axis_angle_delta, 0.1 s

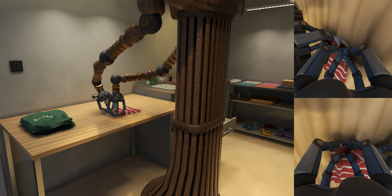R 567 131 817, 0 0 -100, 74 -68 0, 37, tips 0 -29 177, 28 0 177, 0 27 177, -26 0 177. L 663 129 826, -57 -5 -82, 43 83 -35, 6, tips 0 14 173, 11 1 171, -2 -11 171, -10 0 171. Base. Camera -743 1118 1319, 68 -70 -22, -71 -70 0

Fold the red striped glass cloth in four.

right position: 0.1 -0.1 -0.3; rotation: -0.95 -0.13 -0.28 0.1; gripper: 2.9; thumb: 0.0 0.5 -0.2; index: -0.8 0.0 -0.3; middle: 0.0 -0.9 -0.4; ring: 0.7 0.0 -0.3
left position: 0.0 0.0 0.0; rotation: 0.17 0.99 0.05 0.1; gripper: 0.0; thumb: 0.0 -1.9 -1.3; index: -2.7 -0.1 -2.0; middle: 0.2 2.8 -2.2; ring: 2.5 0.0 -2.0
